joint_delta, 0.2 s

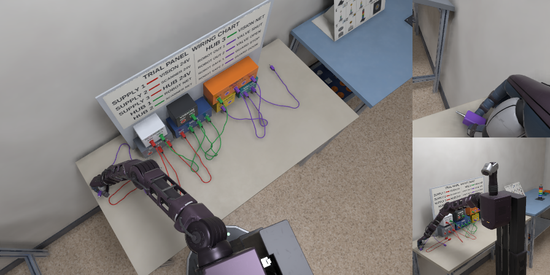R joints 54 64 -115 47 38 12 106, 454 -542 13, 20 27 -94, 80 -60 -1, 3, tips 13 28 104, 13 51 105, 6 38 53, -9 35 47, -18 35 43. Torso joints 802. Base. Camera 83 -109 1322, -13 -36 -92, -93 36 -1

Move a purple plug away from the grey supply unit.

R500500499500500500500503t500497500i500503500m500500500r500500500l500500500 B500500500
